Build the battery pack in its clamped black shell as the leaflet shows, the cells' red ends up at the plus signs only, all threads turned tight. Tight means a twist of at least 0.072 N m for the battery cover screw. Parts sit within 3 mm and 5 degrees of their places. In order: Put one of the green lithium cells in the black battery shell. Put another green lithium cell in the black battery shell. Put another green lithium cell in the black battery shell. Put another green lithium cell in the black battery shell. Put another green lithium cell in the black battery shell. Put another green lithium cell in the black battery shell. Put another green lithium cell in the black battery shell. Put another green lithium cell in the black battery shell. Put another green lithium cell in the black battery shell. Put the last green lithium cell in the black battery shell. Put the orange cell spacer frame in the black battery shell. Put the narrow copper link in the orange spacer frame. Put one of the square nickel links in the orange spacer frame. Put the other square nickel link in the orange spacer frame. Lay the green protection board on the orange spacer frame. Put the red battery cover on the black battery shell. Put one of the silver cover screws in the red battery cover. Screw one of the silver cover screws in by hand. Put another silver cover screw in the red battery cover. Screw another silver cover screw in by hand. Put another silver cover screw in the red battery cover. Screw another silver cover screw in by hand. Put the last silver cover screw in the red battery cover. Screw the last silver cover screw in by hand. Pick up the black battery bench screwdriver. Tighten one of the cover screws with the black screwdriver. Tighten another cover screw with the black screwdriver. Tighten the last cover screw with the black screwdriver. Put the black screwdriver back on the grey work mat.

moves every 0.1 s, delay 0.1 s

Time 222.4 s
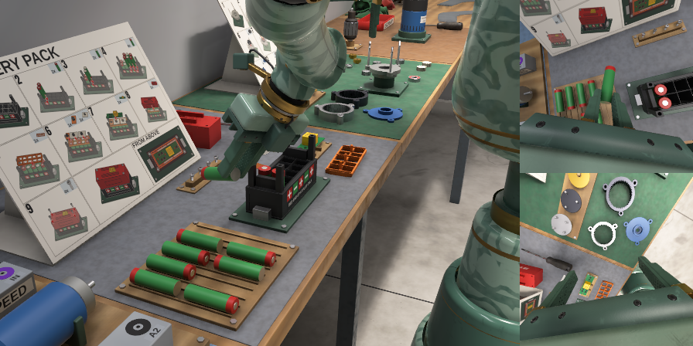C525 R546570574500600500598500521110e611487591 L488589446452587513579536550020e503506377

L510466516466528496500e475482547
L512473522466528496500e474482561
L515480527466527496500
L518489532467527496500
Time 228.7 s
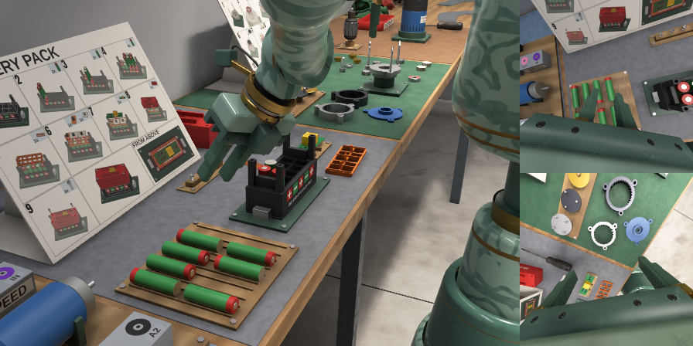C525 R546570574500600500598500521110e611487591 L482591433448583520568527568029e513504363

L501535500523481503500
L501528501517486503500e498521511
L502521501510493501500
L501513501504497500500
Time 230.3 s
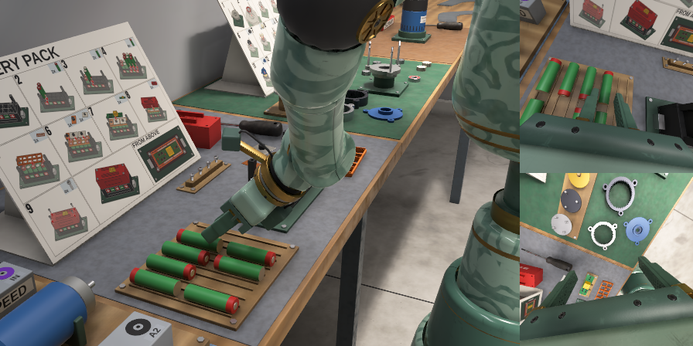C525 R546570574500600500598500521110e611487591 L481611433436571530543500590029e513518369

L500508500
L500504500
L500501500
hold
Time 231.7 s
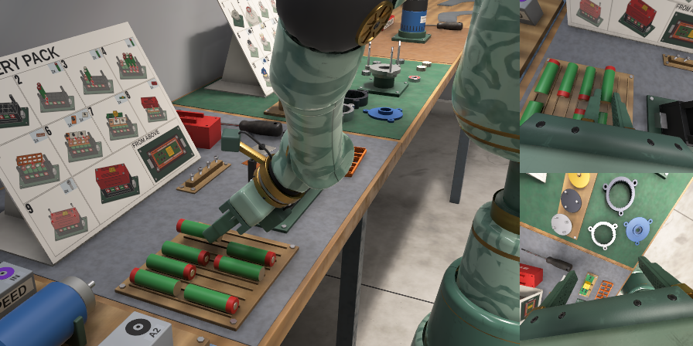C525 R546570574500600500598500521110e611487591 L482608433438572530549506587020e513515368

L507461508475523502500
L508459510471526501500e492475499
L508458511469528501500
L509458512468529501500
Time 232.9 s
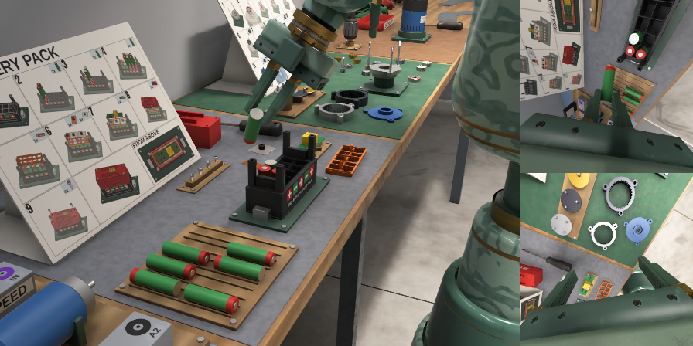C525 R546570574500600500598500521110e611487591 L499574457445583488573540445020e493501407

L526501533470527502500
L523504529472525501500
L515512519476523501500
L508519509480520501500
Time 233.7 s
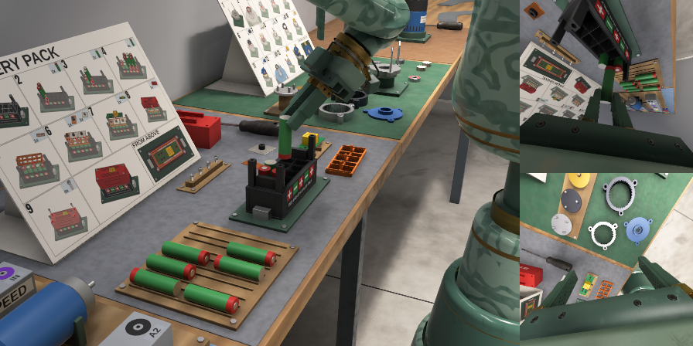C525 R546570574500600500598500521110e611487591 L509583469434571476534499406020e498508442

hold
hold
hold
L500506499
L500512499499500500500e502513496
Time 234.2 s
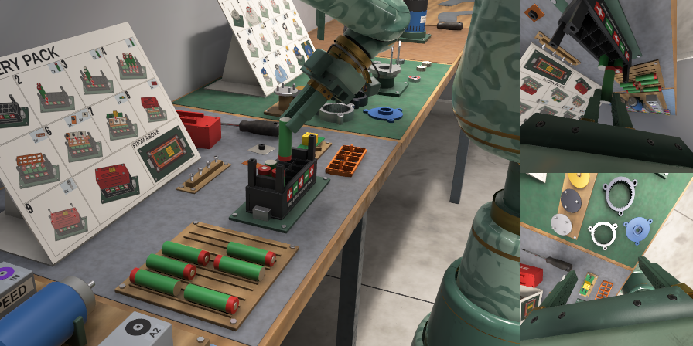C525 R546570574500600500598500521110e611487591 L509584469434571476534500406020e498509441

L500516499
L501516499
L501516500
L501516500
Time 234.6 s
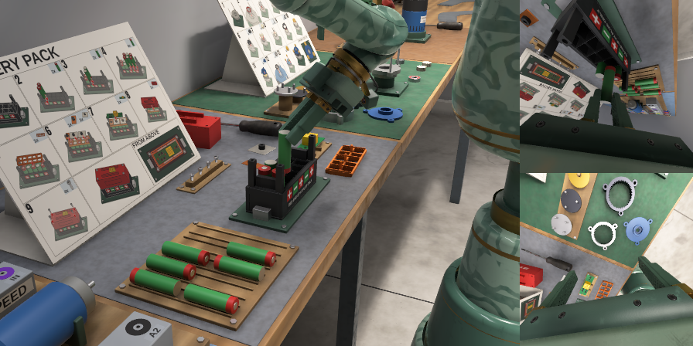C525 R546570574500600500598500521110e611487591 L509590468434571475534499406020e500515440

L500519500
L500522499
L501521500
L501516500
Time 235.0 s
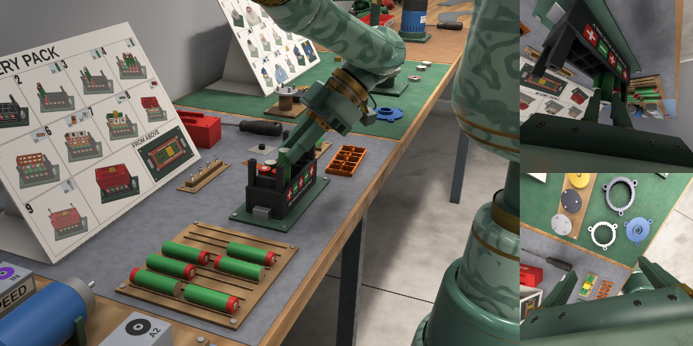C525 R546570574500600500598500521110e611487591 L509599469434571475534499406020e502522439

L501509500
L501504500
hold
hold
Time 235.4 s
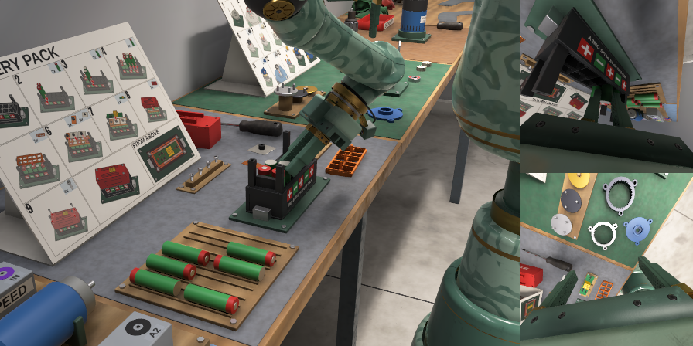C525 R546570574500600500598500521110e611487591 L509603469434571476533499406020e503524439

hold
L501499500500500499510
L501499500500500499505
hold
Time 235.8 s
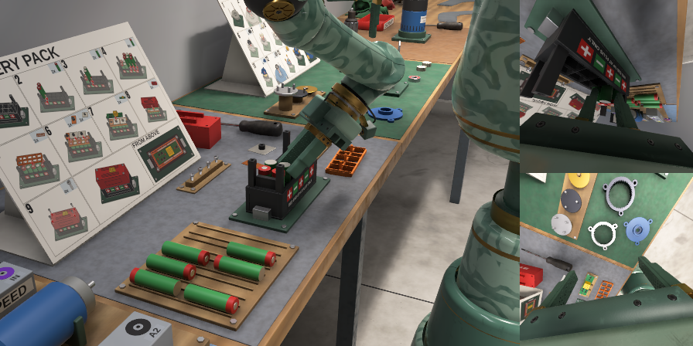C525 R546570574500600500598500521110e611487591 L509603469434571476533499406029e503524439

hold
L500493499
L500482499501499500500
L500470499505495500500
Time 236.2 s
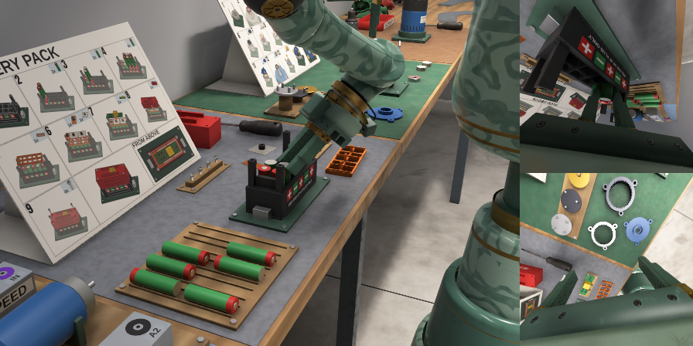C525 R546570574500600500598500521110e611487591 L509600469434572476534499406025e502521439

L499459499512489500500
L496461494519482499500
L489473484524477499500e484480458
L481487473527474499504e488492437
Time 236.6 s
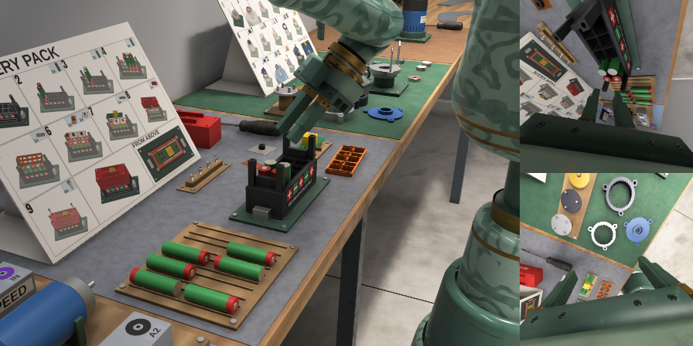C525 R546570574500600500598500521110e611487591 L507585466440578480554521419025e495510430

L475496464529472499500
L472499460531471499500
L472500459532470499500
L472500460531471499500
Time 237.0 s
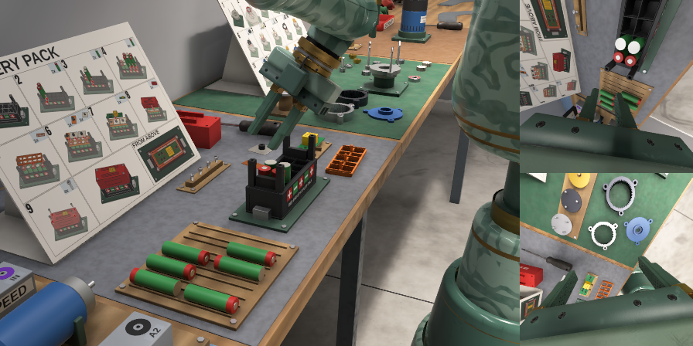C525 R546570574500600500598500521110e611487591 L496584450448585493581546464029e496508395

L472499460531471499500
L472500460531471499500
L472501460532471499500
L475505464532472499500
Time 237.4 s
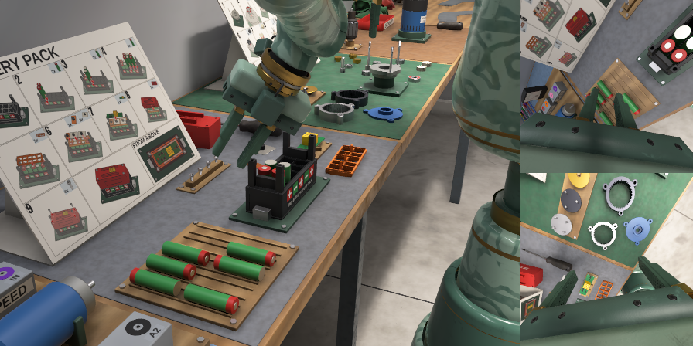C525 R546570574500600500598500521110e611487591 L484584434449585510585548523029e510502366

L480512471532472499500
L486523479531471498500
L492534488531471498500
L497539495530473499500
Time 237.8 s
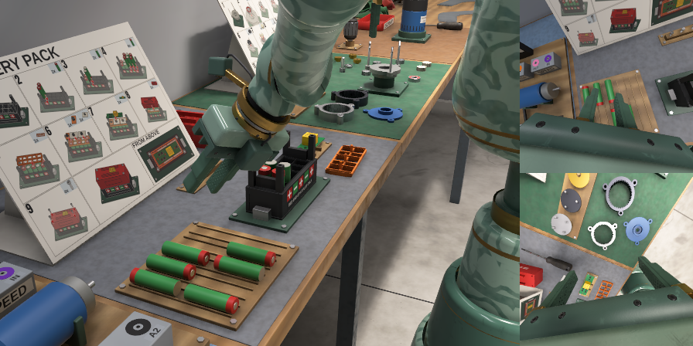C525 R546570574500600500598500521110e611487591 L477593424443578524564524572029e517501358

L500538499526477499500
L501532501519483499500e492523515
L501524502511491500500e493517513
L501515501505496500500
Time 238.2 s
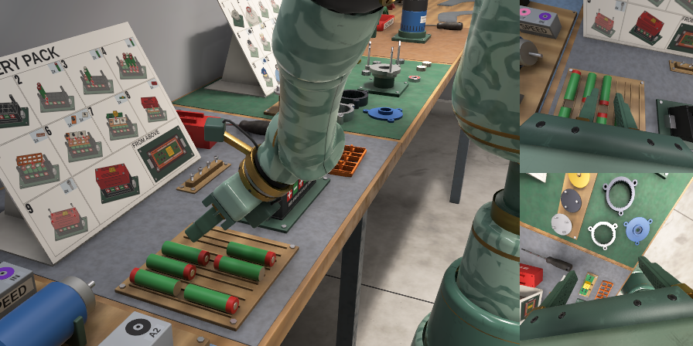C525 R546570574500600500598500521110e611487591 L477607424437571530544501590029e514510364

hold
hold
L500499501
hold
hold
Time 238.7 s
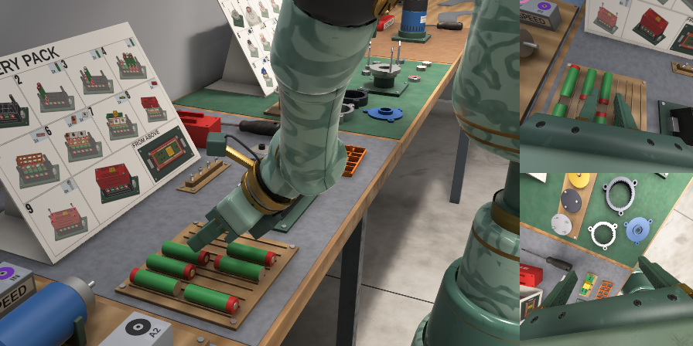C525 R546570574500600500598500521110e611487591 L477608424437571531543499590029e514511364

hold
L500507500
L500513500499500501500
L500516500
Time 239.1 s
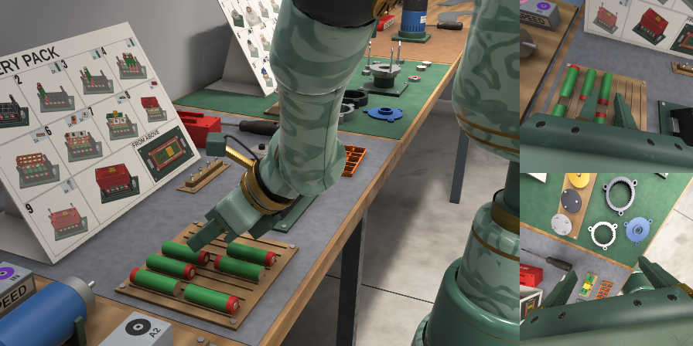C525 R546570574500600500598500521110e611487591 L477610424436571530543500590029e514514366

L500514500
L500509500
hold
hold
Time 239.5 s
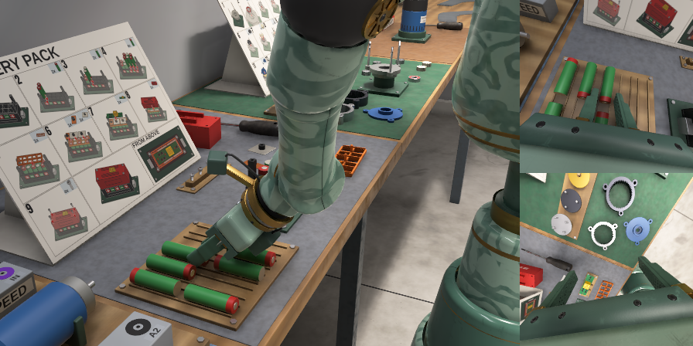C525 R546570574500600500598500521110e611487591 L477615424436571530543500590029e513517368

L500500500500500500483
hold
hold
hold
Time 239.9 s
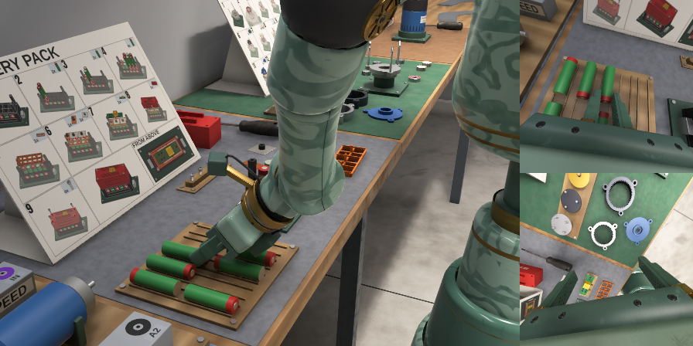C525 R546570574500600500598500521110e611487591 L477615424436571530543500590020e513517368

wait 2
L501490500500501500500
L501479501498502500500
L502468505491508499500
L505462510483514498500
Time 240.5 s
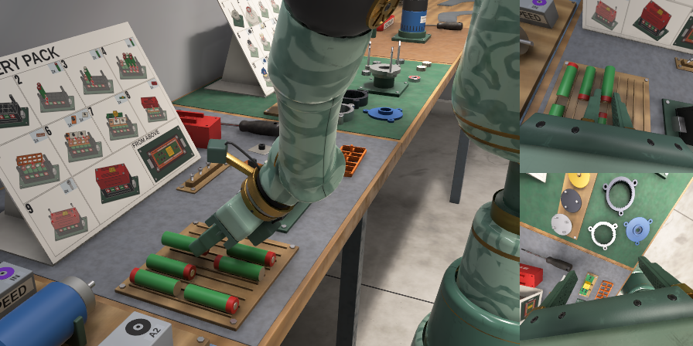C525 R546570574500600500598500521110e611487591 L477608425438573529547505588020e514511365

L508456515476520497500
L509453518472523497500
L511452519470526496500e491480505
L513454520469526495500
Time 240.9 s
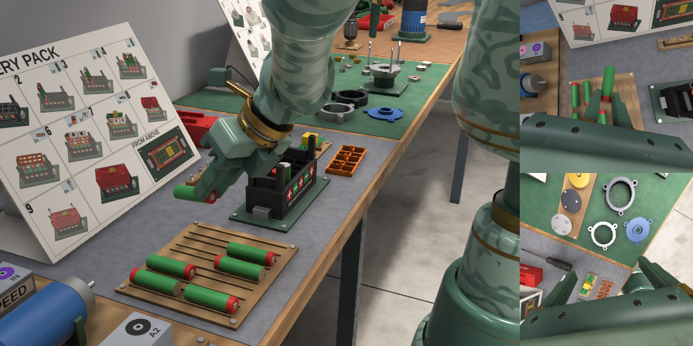C525 R546570574500600500598500521110e611487591 L480591431448583519569528567020e513504363

L514460524469526496500
L516468529469526496500
L519478536469526496500
L522486541468526496500
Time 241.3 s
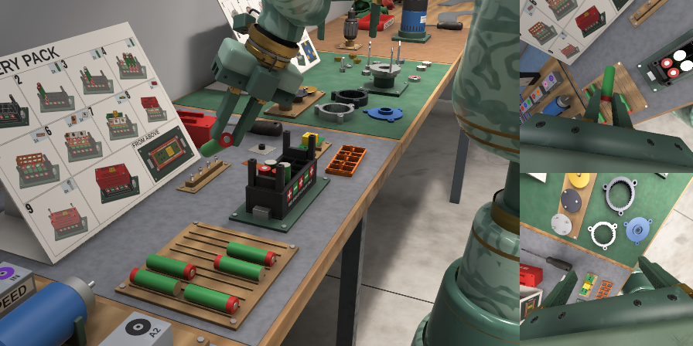C525 R546570574500600500598500521110e611487591 L487576441457590499588542520020e505499373

L523493545468526497500e468493594
L525497548469526497500e480492602
L526498549470526497500
L526499547471526496500
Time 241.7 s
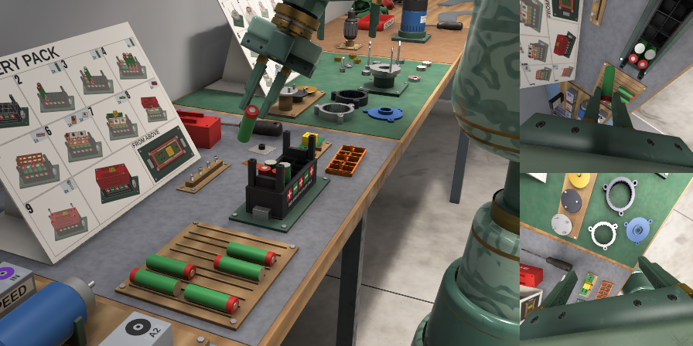C525 R546570574500600500598500521110e611487591 L498574463456585472586532461020e492496420

L523501540473523496500
L519503533477520497500
L513512521480517498500
L507520510483515498500
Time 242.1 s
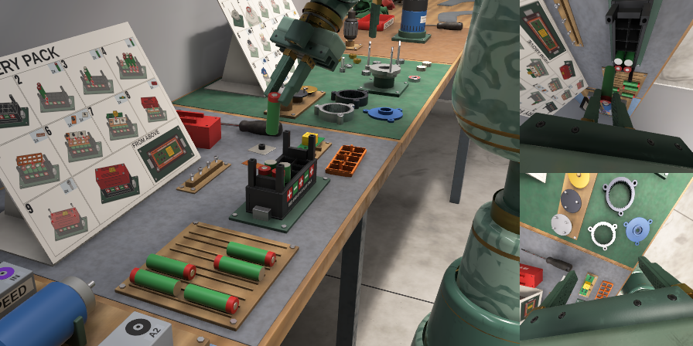C525 R546570574500600500598500521110e611487591 L505576477449574457571508430020e499498449

L502522502489510498500
L500517500
L500509499
hold
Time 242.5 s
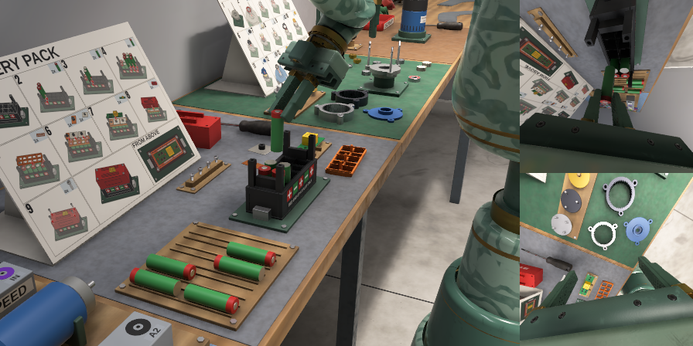C525 R546570574500600500598500521110e611487591 L506583477446571455564499423020e502504452

L501500500500500500500
hold
hold
hold
L500506499
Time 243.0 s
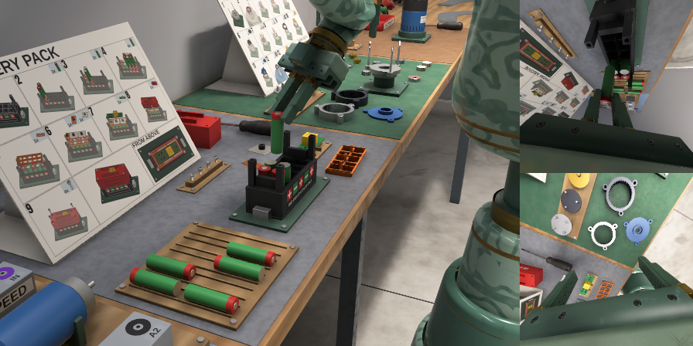C525 R546570574500600500598500521110e611487591 L506584477446571455564499423020e502505452

L500513499e502514498
L500516499e503518498
L500516500
L500516500
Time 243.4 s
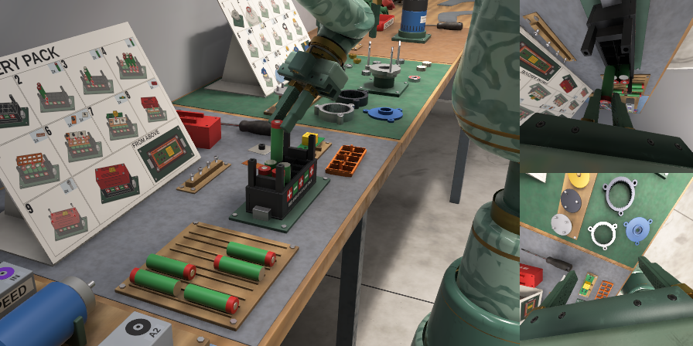C525 R546570574500600500598500521110e611487591 L506589477446571454564499423020e503511451

L501517500
L501520499
L500522499
L500520500
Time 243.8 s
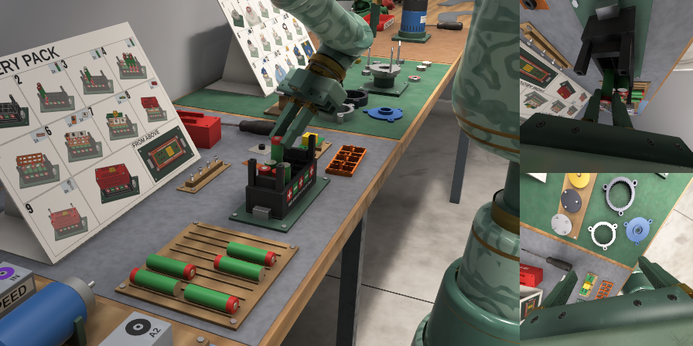C525 R546570574500600500598500521110e611487591 L506597477446571454564499423020e506518451

L501516500
L501510500
hold
hold
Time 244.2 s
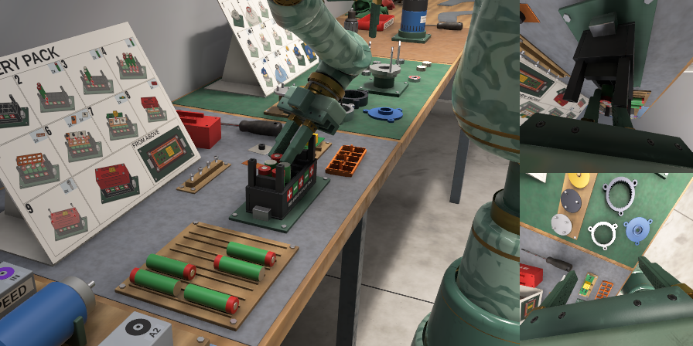C525 R546570574500600500598500521110e611487591 L506603477446571454564499423020e507521451

hold
L501500500500500500510
L500500500500500500505
hold
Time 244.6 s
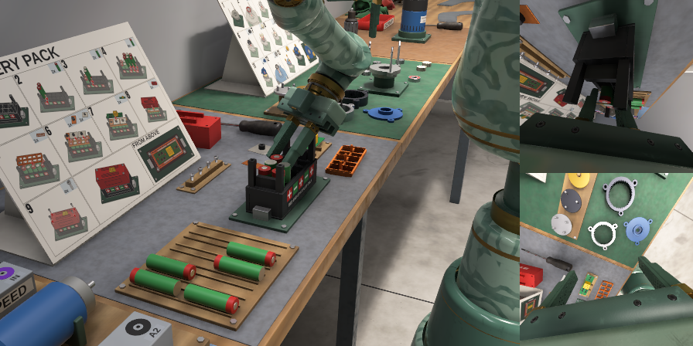C525 R546570574500600500598500521110e611487591 L506603477446571455564499423030e507521451

L500499499
L501493499
L501483499
L500468500503496498500
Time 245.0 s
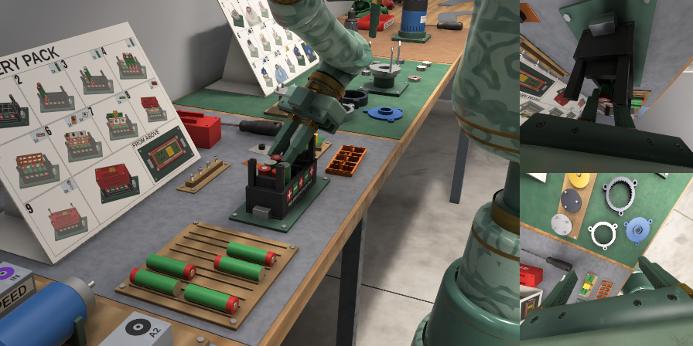C525 R546570574500600500598500521110e611487591 L506600477446571455564499423025e506519451

L500453500507488494500
L499444497513479490500
L499442493518472488500e474456457
L499451482521468487504
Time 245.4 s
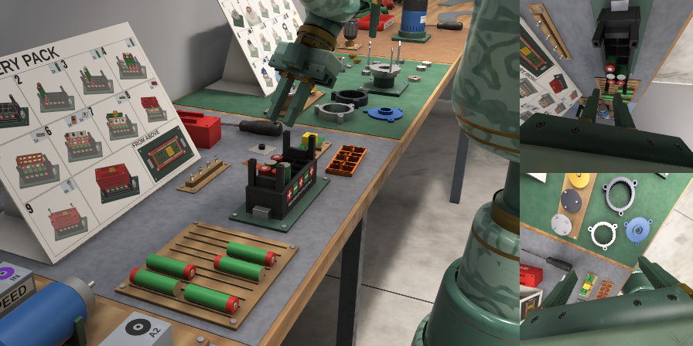C525 R546570574500600500598500521110e611487591 L506579476467584457582503443025e496501440

L497465467523467488500
L495480452525467491500
L494492440526467494500
L494498434526466497500
